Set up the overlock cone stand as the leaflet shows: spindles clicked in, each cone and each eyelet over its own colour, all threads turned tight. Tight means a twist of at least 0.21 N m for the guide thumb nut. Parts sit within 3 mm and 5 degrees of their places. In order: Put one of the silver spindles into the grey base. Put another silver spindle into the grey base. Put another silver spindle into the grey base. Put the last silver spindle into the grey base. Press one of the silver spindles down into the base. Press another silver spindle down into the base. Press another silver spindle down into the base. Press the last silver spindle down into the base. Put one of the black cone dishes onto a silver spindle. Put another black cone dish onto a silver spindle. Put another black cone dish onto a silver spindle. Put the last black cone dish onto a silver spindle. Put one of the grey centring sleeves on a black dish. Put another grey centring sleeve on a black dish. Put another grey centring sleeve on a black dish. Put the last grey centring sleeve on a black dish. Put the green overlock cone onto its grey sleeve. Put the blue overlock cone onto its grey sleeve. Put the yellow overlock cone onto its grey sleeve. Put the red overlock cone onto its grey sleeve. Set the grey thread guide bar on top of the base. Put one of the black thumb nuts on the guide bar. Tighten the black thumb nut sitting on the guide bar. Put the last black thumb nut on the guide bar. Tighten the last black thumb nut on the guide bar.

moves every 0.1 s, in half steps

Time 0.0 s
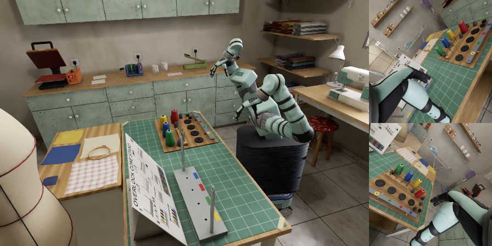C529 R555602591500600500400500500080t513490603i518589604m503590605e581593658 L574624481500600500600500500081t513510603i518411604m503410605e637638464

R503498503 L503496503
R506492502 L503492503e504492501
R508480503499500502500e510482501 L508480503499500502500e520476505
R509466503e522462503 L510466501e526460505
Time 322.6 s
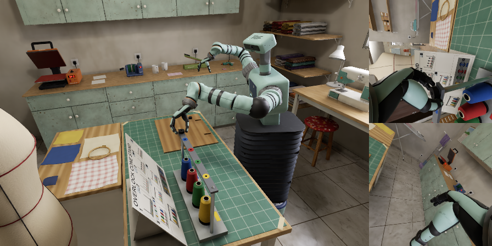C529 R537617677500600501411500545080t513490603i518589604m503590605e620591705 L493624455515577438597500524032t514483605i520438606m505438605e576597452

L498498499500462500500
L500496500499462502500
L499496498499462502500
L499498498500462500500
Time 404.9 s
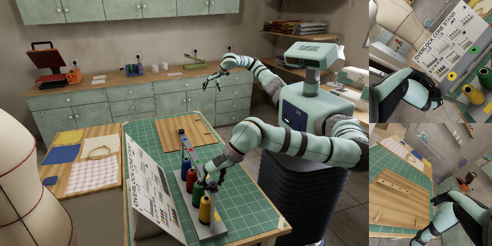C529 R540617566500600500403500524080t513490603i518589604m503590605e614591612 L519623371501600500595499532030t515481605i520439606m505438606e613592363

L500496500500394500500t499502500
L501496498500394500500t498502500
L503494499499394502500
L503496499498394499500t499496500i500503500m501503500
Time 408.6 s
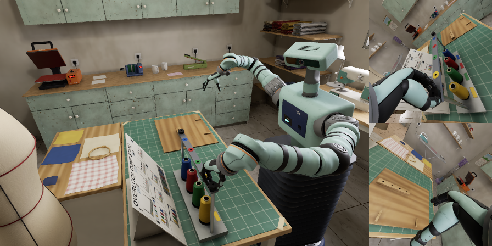C529 R540617566500600500403500524080t513490603i518589604m503590605e614591612 L519622371500600500572500430020t513476604i520445605m506443605e601600369

L502498501500496500500t497489497i500504499m500505499
L502498501500486500500t499496499i500501499m500502499
L500496500500450500500t500501500i500499500m500499500e539488472
L500496500500410500500t500501500i500498500m500499500
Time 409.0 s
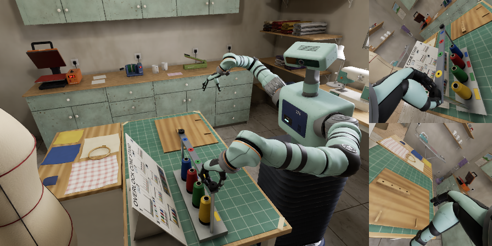C529 R540617566500600500403500524080t513490603i518589604m503590605e614591612 L519622371501600500588499453023t512479604i520444605m506442605e606599366

L503498499500394500500t501501500i500498500m500498500
L502498501500392500500t501501500i500497500m500497500
L501496503499390502500t501503500i499496500m500496500
L499496502499396502500m500498500
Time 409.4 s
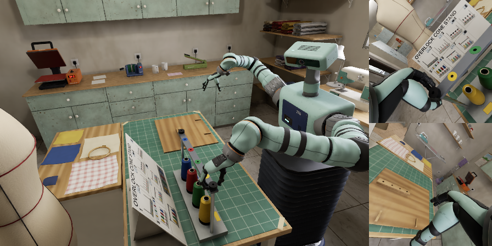C529 R540617566500600501403500524080t513490603i518589604m503590605e614591612 L519623371501600500597499524027t513480604i520441605m506440605e613591363

L498496503489432496500i500498500
L497496505480466486500
L497496505476482482500t500501500
L500496504476486482500
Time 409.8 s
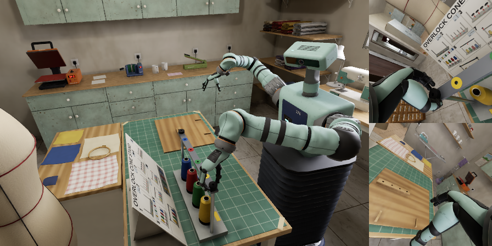C529 R540617566500600501403500524080t513490603i518589604m503590605e614591612 L518623372510599489583498556031t513482604i520439605m506439605e605587370

L501498503476486482500
L499498502475484479500
L498500503475484479500
L498500503476486482500
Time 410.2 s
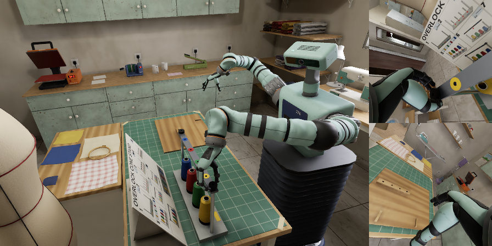C529 R540617566500600501403500524080t513490603i518589604m503590605e614591612 L518623372527592474575497566031t513482604i520439605m506439605e596586379

L499500502476486482500
L501500503476486482500
L501500503476486482500
L499500502478486483500
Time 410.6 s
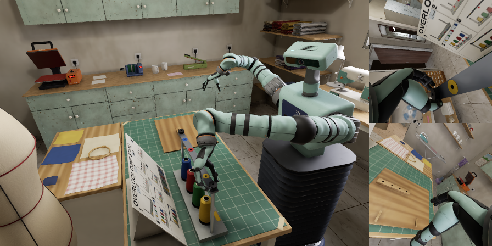C529 R540617566500600501403500524080t513490603i518589604m503590605e614591612 L517623372546580461566499575031t513482604i520439605m506439605e588587390

L502498501485492489500
hold
hold
L504498498
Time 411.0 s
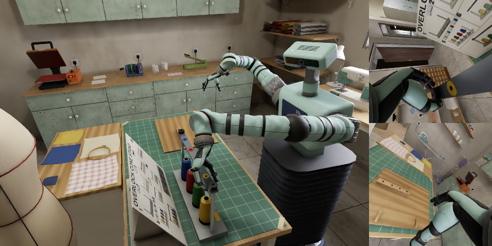C529 R540617566500600500403500524080t513490603i518589604m503590605e614591612 L517623372549577459564500577031t513482604i520439605m506439605e585589394

hold
hold
hold
L505500498t500498500i500502500m500502500
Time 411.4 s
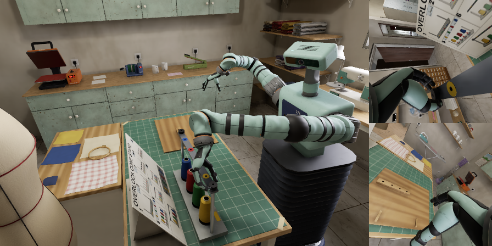C529 R540617566500600500403500524080t513490603i518589604m503590605e614591612 L517623372549577459564500577031t513482604i520439605m506439605e585589394

Lt500495500i500504500m500505500
Li500504500
Lt500496500i500504500m500505500
Lt500501500i500504500m499500500
Lt499500500i500502500m500501500
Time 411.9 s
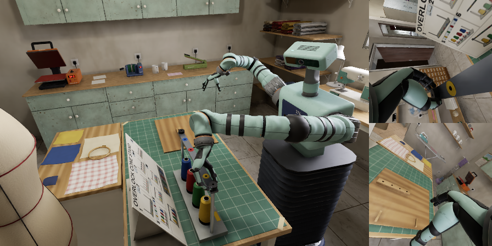C529 R540617566500600500403500524080t513490603i518589604m503590605e614591612 L517623372549577459564500577024t513480605i520444605m505442605e585589394

Lt500489497i499503499m500505498
Lt501480494i499508497m500510496
L505496498500502500500t502479493i499508497m499510496
L505496498500516500500i499508498m499510497
L507496499500530500500t502481494m499511496
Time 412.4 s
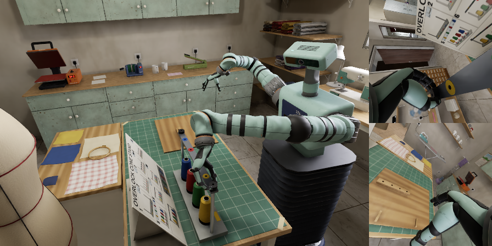C529 R540617566500600500403500524080t513490603i518589604m503590605e614591612 L517623372547576456568500573019t513477604i520446604m505444605e586588392

L507496499500534500500t502480493i499508498e529484461
L507498499502536501500t501478492i498510497m500513495
L506498501502536501500t500476491i498511496m500514494
L506498501500536500500t499476491i498512496
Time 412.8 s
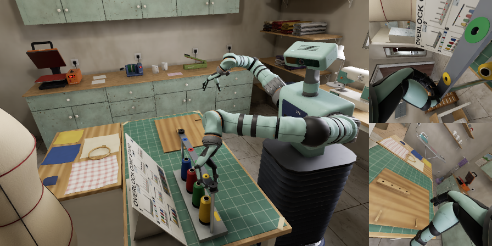C529 R540617566500600500403500524080t513490603i518589604m503590605e614591612 L518623372535577447583500555018t516475603i520445605m505444606e594585382

L507498499500538500500t498477491
L507498499500538500500t497479492i499512496
L505498498500538500500t496480493
L505500498500538500500t495481493i499511496m500513493
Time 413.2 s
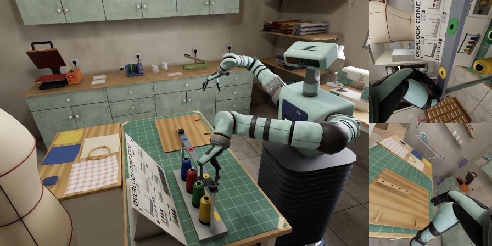C529 R540617566500600500403500524080t513490603i518589604m503590605e614591612 L518623372517577438596500527017t517474603i520445605m505444606e601586374

L507500499500536500500t494482494m500513494
L505498498500534500500t493483494i498510497m500512494
L504500500500524500500
L503500499
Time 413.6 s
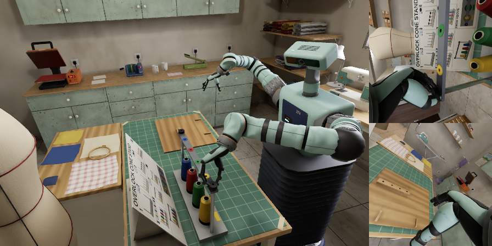C529 R540617566500600500403500524080t513490603i518589604m503590605e614591612 L519623372504576436600500506017t518474603i520445605m505444606e607587368

Lt491484495
Lt490483494m500513494
hold
hold
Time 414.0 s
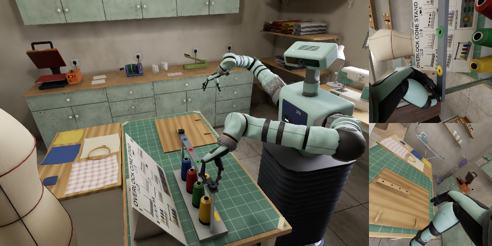C529 R540617566500600500403500524080t513490603i518589604m503590605e614591612 L519622373502576435600500504016t518474603i520446605m505445605e607587368

hold
Lt496487496i500507498m500508497
Lt497495499i500502499m500503499
Lt500501500i500499500m500499500
Lt500501500i499498500m500498500
Lt499502500i499498500m500497500
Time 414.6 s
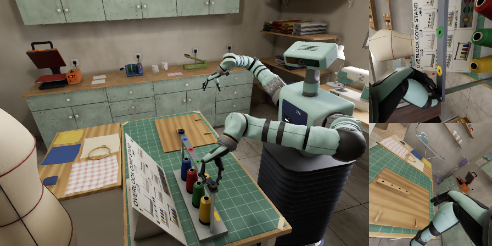C529 R540617566500600500403500524080t513490603i518589604m503590605e614591612 L519622373502576435600500503018t519475604i520444605m504445604e607587368

Lt499503500i500498500m500497500
Lt499505500i500496500m500495500
Lm500495501
Lt499503500
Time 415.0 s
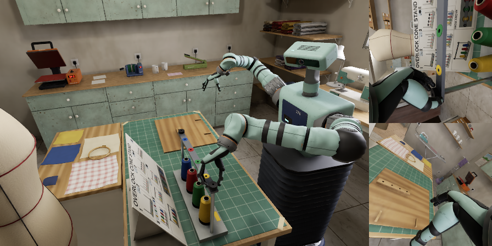C529 R540617566500600500403500524080t513490603i518589604m503590605e614591612 L518623372502576435600500503028t518480604i519440605m504439605e607587368

Lt498502500m501499500
L504496500500498500500t497502501i500499500m501500500
L503498499500486500500t496502501m501500500
L500500500502472501500
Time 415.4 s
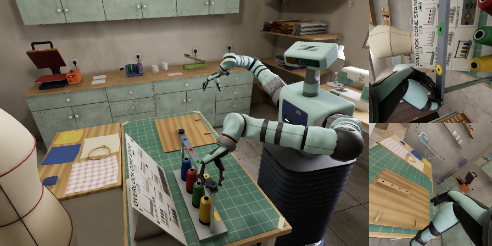C529 R540617566500600500403500524080t513490603i518589604m503590605e614591612 L519623372507577436599500511031t514483604i519439605m505439605e606587369

L497498501500466500500
L497496501500466500500
L498496499499466502500
L499498497499466502500
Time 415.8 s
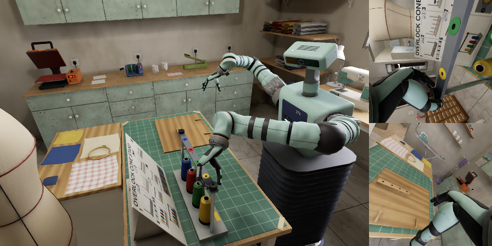C529 R540617566500600500403500524080t513490603i518589604m503590605e614591612 L518623372521577440594500534032t513483605i519439605m505438605e599586376

L501496498500466500500
L501496498500468500500
L501498498500482500500
hold
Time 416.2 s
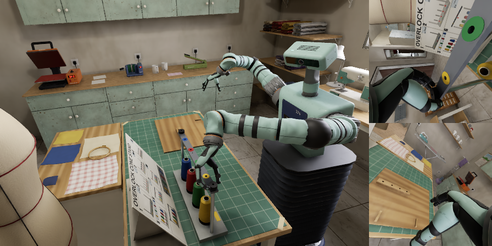C529 R540617566500600500403500524080t513490603i518589604m503590605e614591612 L518623372534577446585500553032t513483605i519439605m505438605e594586382

hold
Lt499497500i501502500m500502500
Lt499494500i501504500m500505500
hold
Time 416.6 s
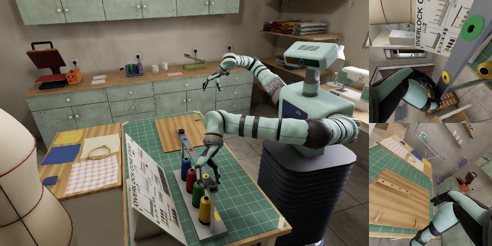C529 R540617566500600500403500524080t513490603i518589604m503590605e614591612 L518623372534577446585500553025t513479605i520441605m505441605e594586382

Lt500495500i500504500m500505500
Lt500496500i500504500m500499500
Lt500499500i499500500m500501500
Lt501489497i499504499m500506498
Lt502478492i498509497m500512495
L503498499500502500500t503477491i499512497m500513495
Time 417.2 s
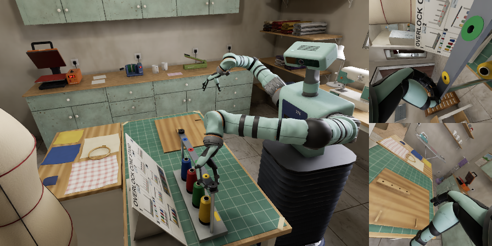C529 R540617566500600500403500524080t513490603i518589604m503590605e614591612 L518623372534577445585500553021t512476605i520443605m505442605e594586382

L504496500500514500500t503476491i499512497m500513495
L504496500500526500500m499514495
L506498501500532500500t502476491
L506498501500534500500t501476490i498511496
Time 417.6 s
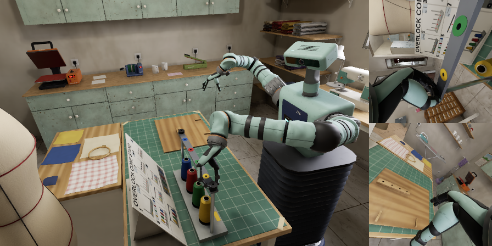C529 R540617566500600500403500524080t513490603i518589604m503590605e614591612 L518623372524577440593500538019t514475604i521445605m505443606e598586377

L506498501500534500500t500478491m500513494e532502468
L504498500500534500500t499480493i498510497m500512495
L504498500500534500500t498482494
L504498500500534500500t496482494
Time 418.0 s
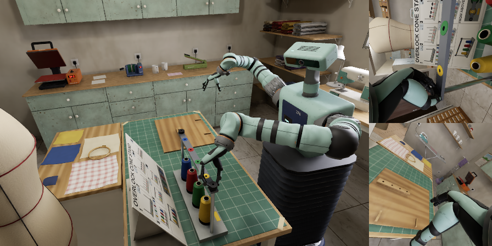C529 R540617566500600500403500524080t513490603i518589604m503590605e614592612 L519623372508576436599500513018t517474604i520444605m504443606e605587370

L504498500500522500500t495483494
Lt494483494
L500500500
Lt493483494i499512496m501513494
hold
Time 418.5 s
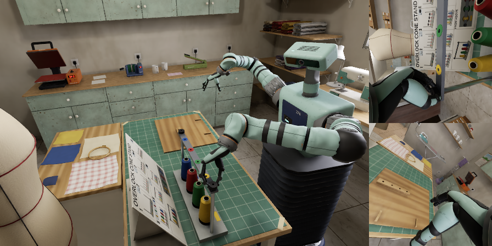C529 R540617566500600500403500524080t513490603i518589604m503590605e614591612 L519623372503576435600500504018t517473604i520443606m503443606e607587368

hold
Lt496491497i500506498m501507497
Lt500499500i500500501m500499500
Lt500501500i500499500
Lt500501500i500498500m500498500
Lt500502500i500497500m500498500
Lt500502500i500496500m500498500
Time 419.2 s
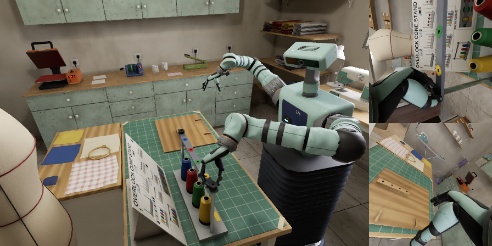C529 R540617566500600500403500524080t513490603i518589604m503590605e614591612 L519623373502576435600500504022t518476604i520442606m503441607e607588368

Lt500504500i500495500m500497500
Li500497500
Li500499500
Lt498502500i500501500m501499499
